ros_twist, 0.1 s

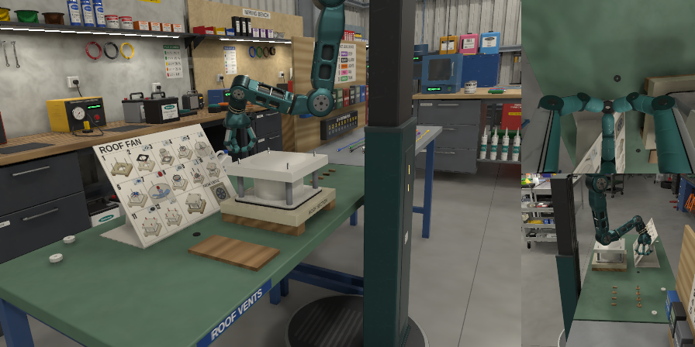R 389 113 951, 0 -1 -100, -80 60 0, 16, tips 0 -16 137, 14 8 136, -14 8 136. Base. Camera -395 1247 1233, 51 -82 -26, -86 -51 -6

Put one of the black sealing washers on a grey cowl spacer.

twist: {linear: {x: -0.037, y: 0.083, z: 0.036}, angular: {x: 0.00, y: 0.02, z: 0.42}}
gripper: {position: 0.001}
thumb: {thumb_x: 0.000, thumb_y: 0.000, thumb_z: 0.000}
index: {index_x: 0.000, index_y: 0.000, index_z: 0.000}
middle: {middle_x: 0.000, middle_y: 0.000, middle_z: 0.000}
cmd_vel: {linear: {x: 0.000, y: 0.000}, angular: {z: 0.00}}
